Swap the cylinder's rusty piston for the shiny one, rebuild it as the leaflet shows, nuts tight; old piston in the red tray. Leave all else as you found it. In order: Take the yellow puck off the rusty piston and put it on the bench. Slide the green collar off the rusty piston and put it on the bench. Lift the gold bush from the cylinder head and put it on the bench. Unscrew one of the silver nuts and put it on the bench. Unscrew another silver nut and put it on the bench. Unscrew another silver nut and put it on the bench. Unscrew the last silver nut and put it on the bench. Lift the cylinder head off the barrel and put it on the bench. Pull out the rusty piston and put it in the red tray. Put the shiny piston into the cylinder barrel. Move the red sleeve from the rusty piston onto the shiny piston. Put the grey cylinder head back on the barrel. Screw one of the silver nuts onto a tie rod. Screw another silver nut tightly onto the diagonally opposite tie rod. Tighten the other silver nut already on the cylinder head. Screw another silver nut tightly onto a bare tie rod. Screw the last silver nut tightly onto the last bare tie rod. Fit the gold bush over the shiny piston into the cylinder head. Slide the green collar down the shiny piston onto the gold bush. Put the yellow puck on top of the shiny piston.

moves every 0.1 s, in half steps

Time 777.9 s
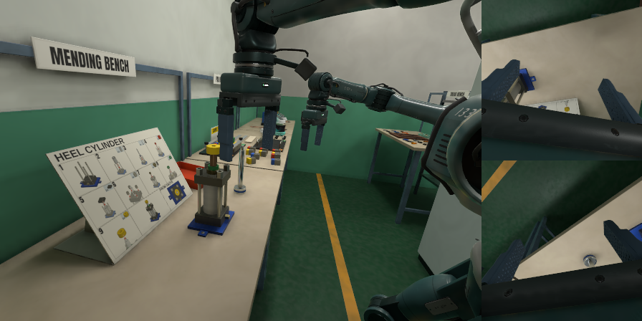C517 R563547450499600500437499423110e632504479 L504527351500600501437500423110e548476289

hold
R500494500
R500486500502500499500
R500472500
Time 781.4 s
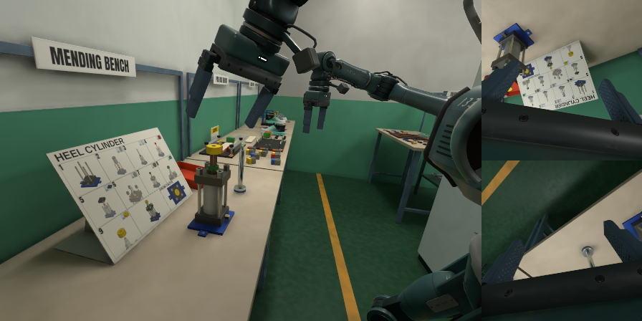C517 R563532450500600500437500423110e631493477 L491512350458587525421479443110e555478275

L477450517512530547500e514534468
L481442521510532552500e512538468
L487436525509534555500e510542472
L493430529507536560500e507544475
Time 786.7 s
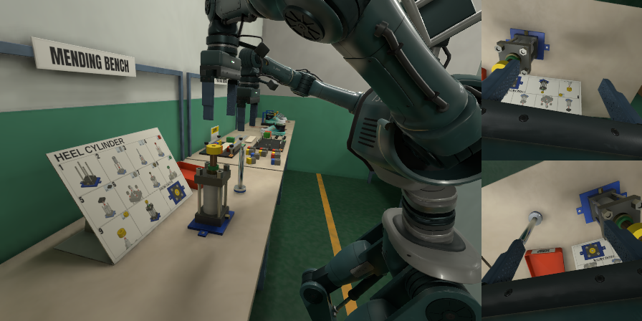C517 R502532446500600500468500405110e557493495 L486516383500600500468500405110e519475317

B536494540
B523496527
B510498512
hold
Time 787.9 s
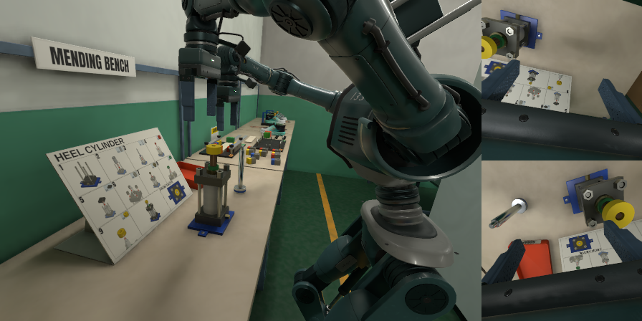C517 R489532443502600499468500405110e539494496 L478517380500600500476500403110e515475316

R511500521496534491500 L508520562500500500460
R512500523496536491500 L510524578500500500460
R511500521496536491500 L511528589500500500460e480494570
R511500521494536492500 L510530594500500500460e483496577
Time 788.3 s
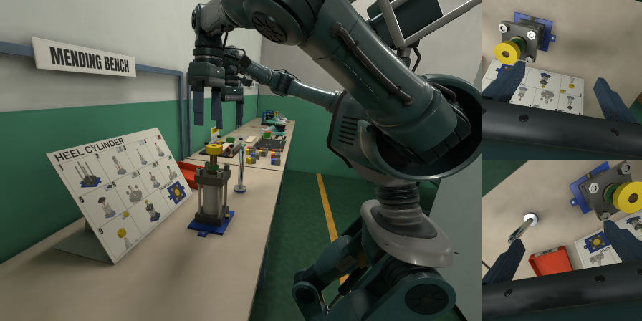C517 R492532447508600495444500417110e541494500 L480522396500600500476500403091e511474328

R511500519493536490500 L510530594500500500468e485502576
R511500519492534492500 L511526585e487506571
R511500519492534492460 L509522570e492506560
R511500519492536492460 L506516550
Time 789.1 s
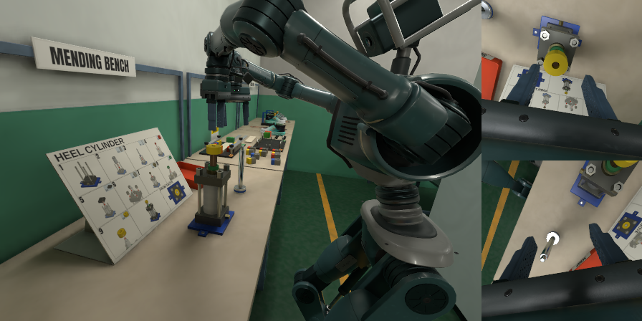C517 R496532456511597477410500457068e549497511 L483529418500600500476500403059e508476348

R506500519489536496500
R508500518490534498500
R508500518490534498500
R506498519488536499500
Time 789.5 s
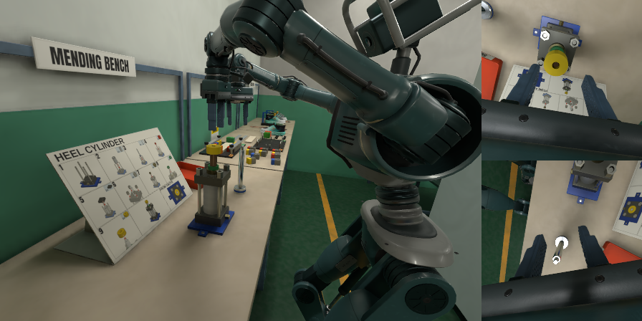C517 R498532460506594468402500483045e555500517 L483529418500600500476500403059e508476348

R506498519488536499500
R506500519489536500500e541502528
R506500519489534500500
R505498522490534502500
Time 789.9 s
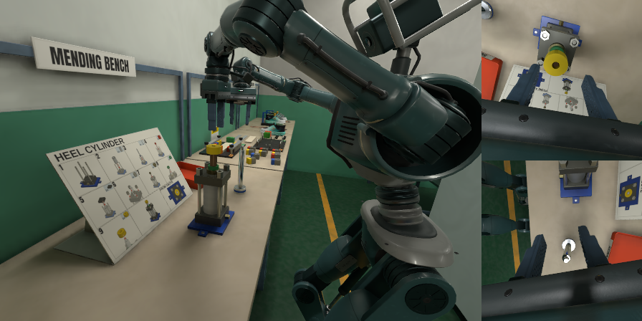C517 R499531464496591459400500509045e564501523 L483529418500600500476500403059e508476348

R505498522490536502500
R505500522490536502500
R504500520490534502500
R504498520491534504500
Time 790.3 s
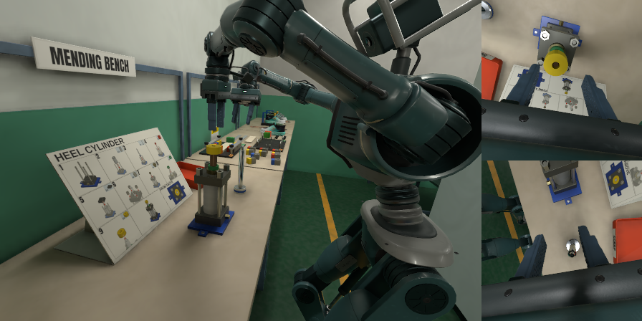C517 R500531469483588455406500535045e573503528 L483529418500600500476500403059e508476348

R505498522491536504500
R503498523492536506500
R503498523492536506500
R504498524492534506500
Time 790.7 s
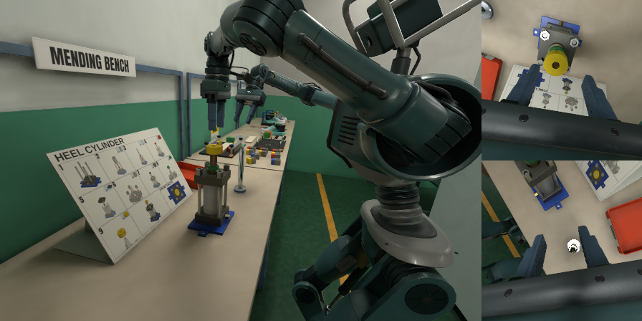C517 R501531474468584456419500559045e582505532 L483529418500600500476500403059e508476348

R504498524492534508500
R504500524492536508500
R504498524492536508500
R503498523494532507500
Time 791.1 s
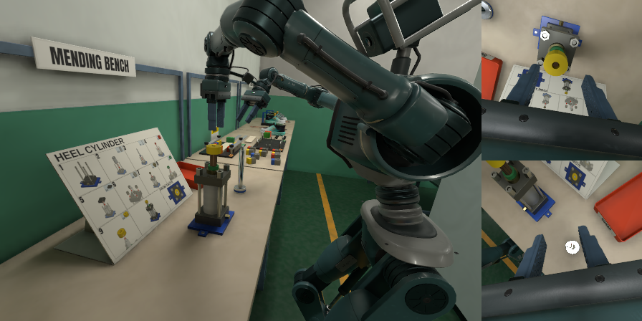C517 R502531479452579462438500578045e592507534 L483529418500600500476500403059e508476348

R503498521496528506500
R501500513498516505500
hold
hold
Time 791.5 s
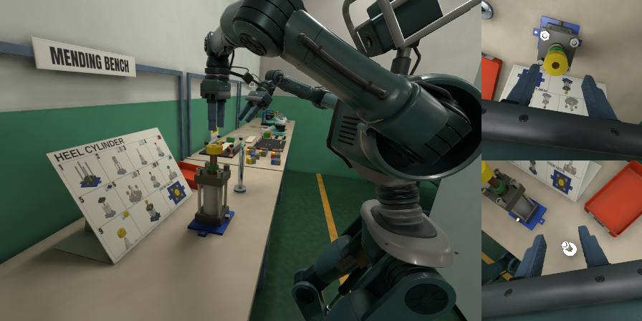C517 R502530482445576467448500586045e596508535 L483529418500600500476500403059e508476348

hold
L499510503
L496524506
L493542510
L490554513
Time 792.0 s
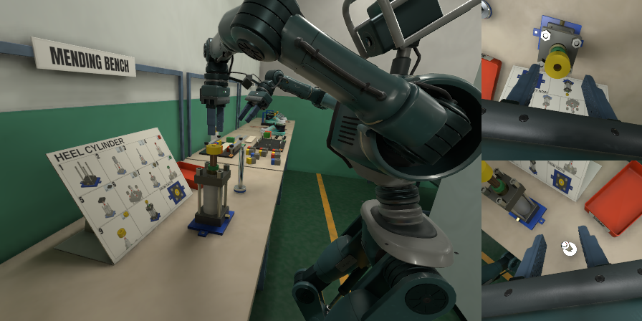C517 R502530482445577467448500586045e596508535 L482533419500600500476500403059e507478349

L494560511
L497556508
L499544503
L500530500
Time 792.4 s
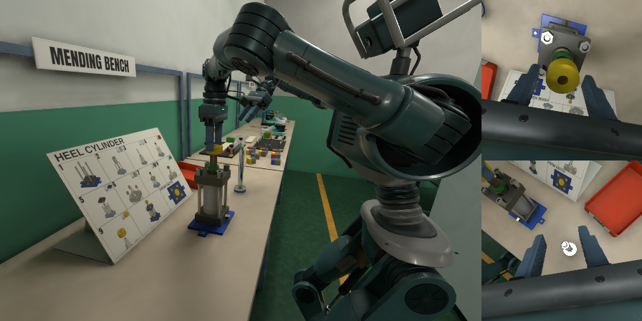C517 R502530482445577467448500586045e596508535 L481545421500600499476500403059e504483351

L500514500
L500504500
hold
L500498500500500500481
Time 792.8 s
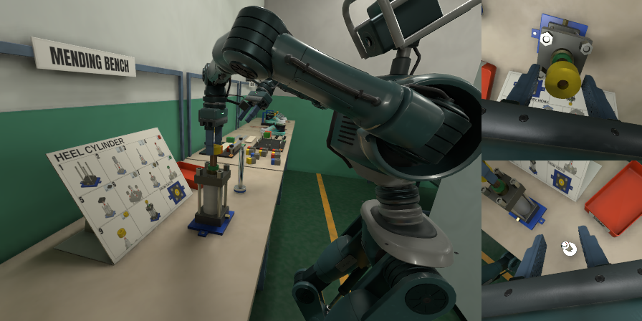C517 R502530482445577467448500586045e596508535 L481547421500600500476500403059e504484351

Le504492498
L500500500
hold
hold
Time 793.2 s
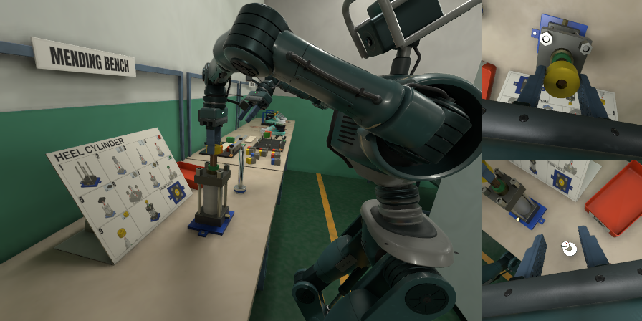C517 R502530482445577467448500586045e596508535 L481547421500600500476500403044e504483351

L500500500502500499495
L500500500500500500495
hold
hold
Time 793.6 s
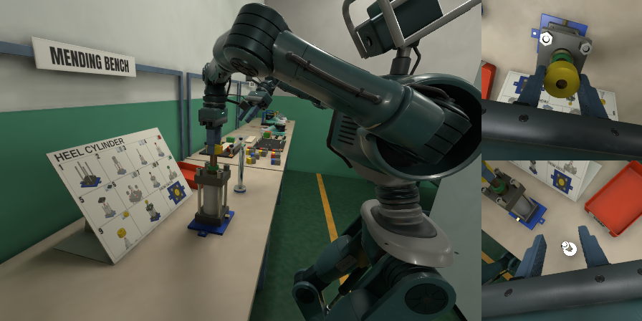C517 R502530482445577467448500586045e596508535 L481547421500600500476500403043e504483351

L500490500
L500476500
L500456500
L500446496
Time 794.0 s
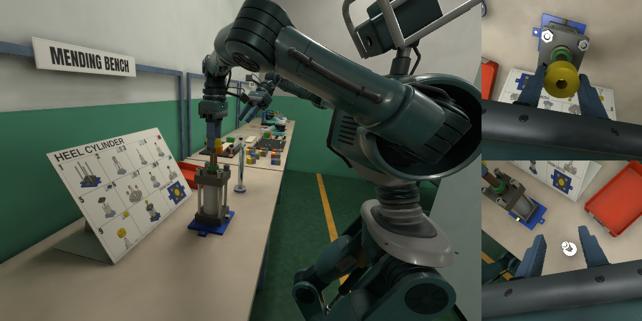C517 R502530482445577467448500586045e596508535 L481540421500600500476500403043e505481351

L505460481
L506486465
L510518443
L513542429e502506429
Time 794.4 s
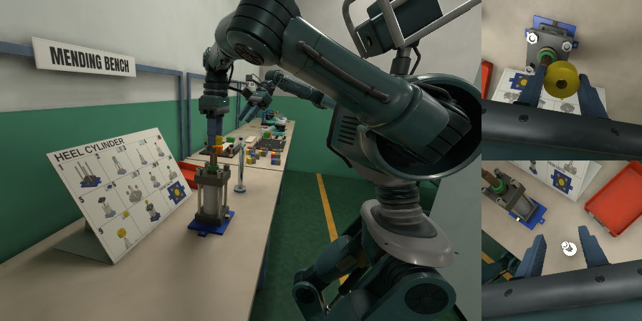C517 R502530482445577467448500586045e596508535 L483540412500600500476500403043e506479343

L516556421e504512420
L517558418e506518419
L518560416e510524417
L516560417e513526420
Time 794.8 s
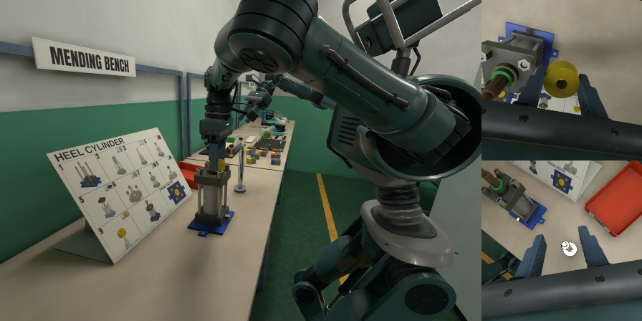C517 R502530482445577467448500586045e596508535 L486553394500600500476500403043e507483326

L515562419e515526426
L514566422
L514574428502502499500
L513582435
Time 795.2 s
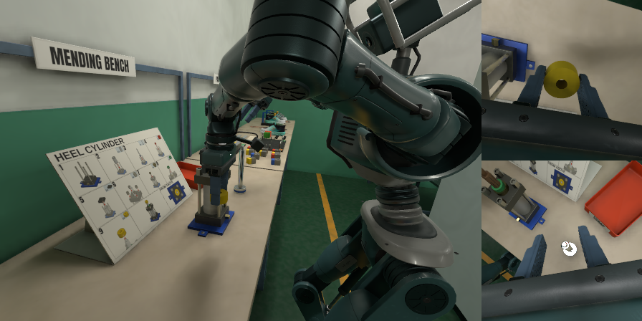C517 R502530482445576467448500586045e596508535 L489568378500600501476501403043e511490310

L512586447500500500500
L509592457
L507596466e499554483
Re502496499 L506598473e495556489
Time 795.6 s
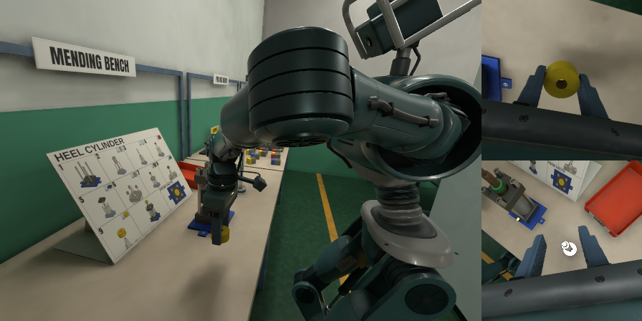C517 R502530482445577467448500586045e596508535 L491589369500600500476500403043e512501304

L504592483
L501580493
L500558500e493542505
L500536500e498536501
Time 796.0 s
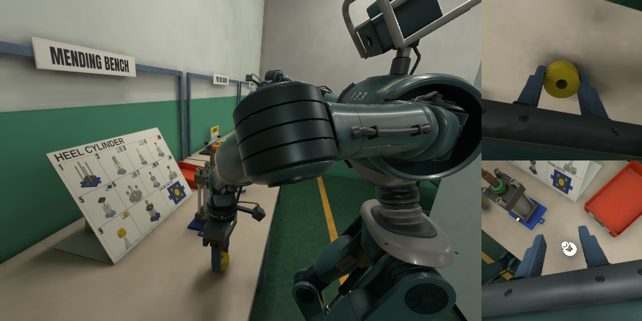C517 R502530482445577467448500586045e596507535 L491604367500600500476500403043e510511305

L500516500
hold
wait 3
L500500500
L500504500
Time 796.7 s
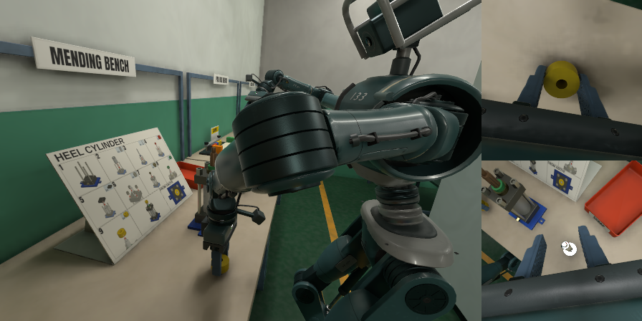C517 R502530482445577467448500586045e596507535 L491605367500600500476500403043e510513305

L500508500
L500508500
L500508500
L500510500
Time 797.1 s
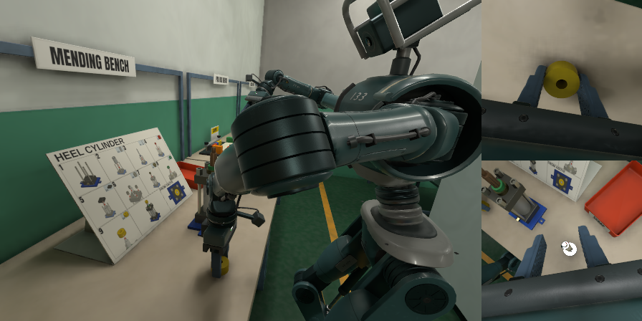C517 R502530482445577467448500586045e596507535 L491607367500600500476500403043e510514305

L500500500
hold
hold
hold
hold
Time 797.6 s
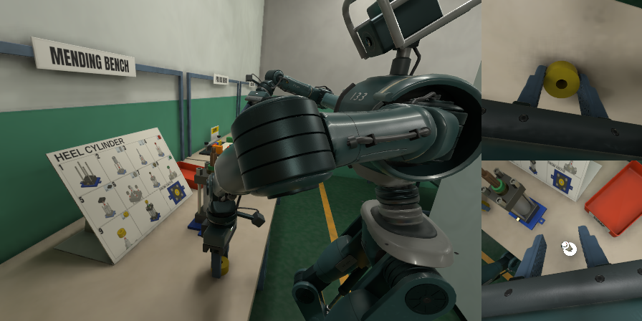C517 R502530482445577467448500586045e596507535 L491607367500600500476500403043e510514305

hold
L500500500500500500514
hold
hold
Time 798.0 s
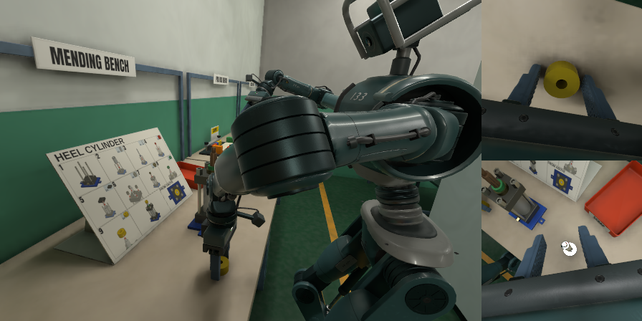C517 R502530482445577467448500586045e596507535 L491607367500600500476500403057e510514305

hold
hold
L500492500
L502480499
L500458500
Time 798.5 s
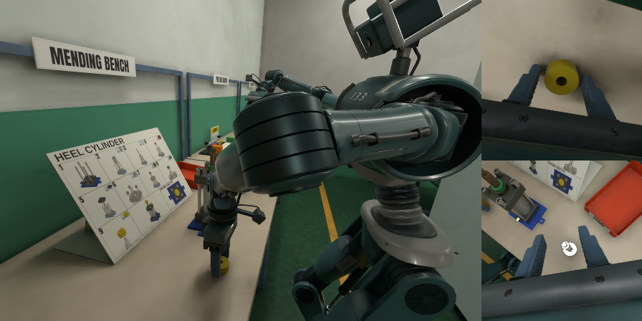C517 R502530482445577467448500586045e596507535 L491604367500600500476500403057e510513305

L499434503
L498416505
L499404512
L495400519e505454502
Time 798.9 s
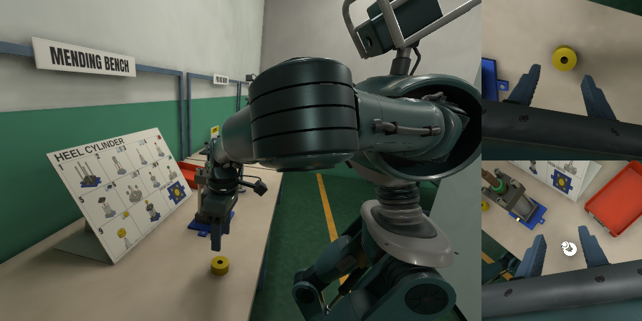C517 R502530482445577467448500586045e596507535 L491585369500600500476500403057e513506301

L493400529500500500490e499450513
L493404538
L490408546
L487414556
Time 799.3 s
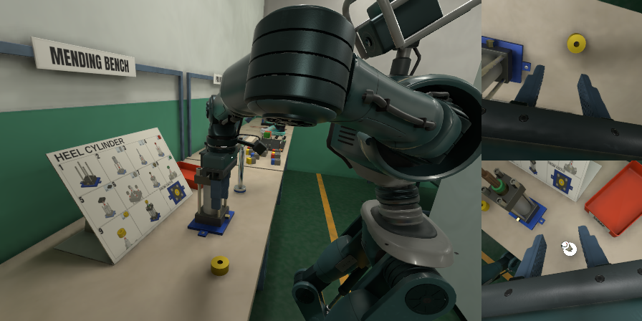C517 R502530482445577467448500586045e596507535 L489564378499600501476500403047e512496306

L487420565
L486428574
L484436579
L484442583e481466582
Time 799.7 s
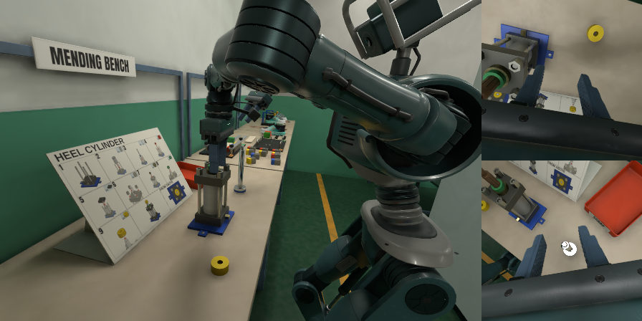C517 R502530482445577467448500586045e596507535 L486549394500600500476500403047e507489320

L484448588500500500500e486468587
L483452590e488476593
L483456590e494482590
L484468579
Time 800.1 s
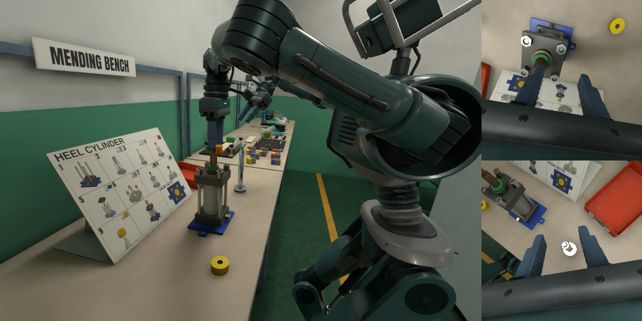C517 R502530482445577467448500586045e596507535 L483538413500600500476500403047e504484339

L487488565
L492516543
L494542522
L497558508
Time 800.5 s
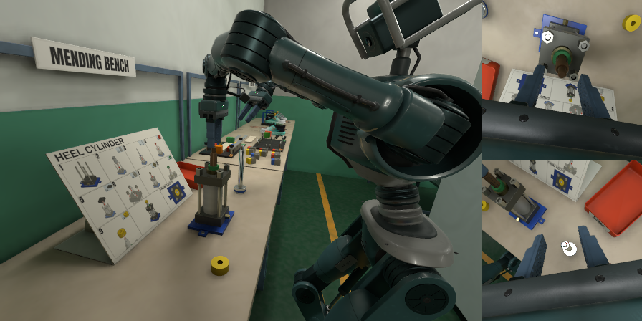C517 R502530482445577467448500586045e596507535 L481543421500600500476500403047e503486349

L500562500
L502562499
L500560500
L500552500
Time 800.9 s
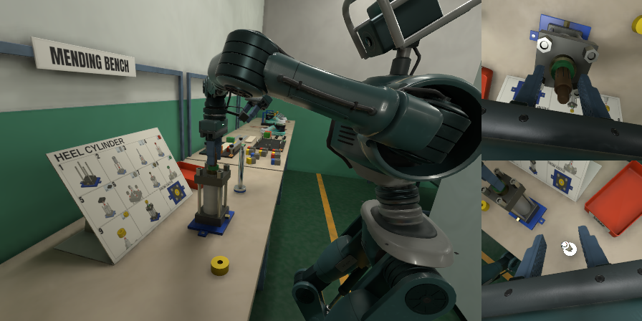C517 R502530482445577467448500586045e596507535 L481557421500600500476500403047e501492350

L500538500
L500522500
hold
hold
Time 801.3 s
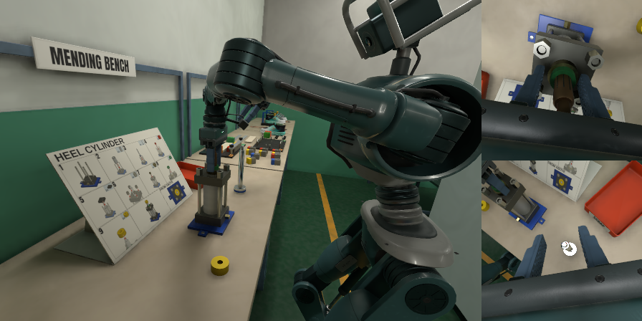C517 R502530482445577467448500586045e596507535 L481561421500600500476500403047e500494350

L500500500500500500460
L500500500500500500460
L500500500500500500460
L502498504500500500490
L501498502500500500490
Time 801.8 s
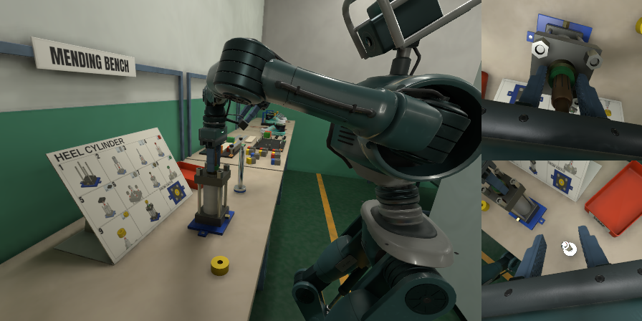C517 R502530482445577467448500586045e596507535 L481561421500600500476500403041e500494350

L502498504500500500490
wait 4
L500500500
hold
hold
hold
L501500502500500500510
L501500502500500500506
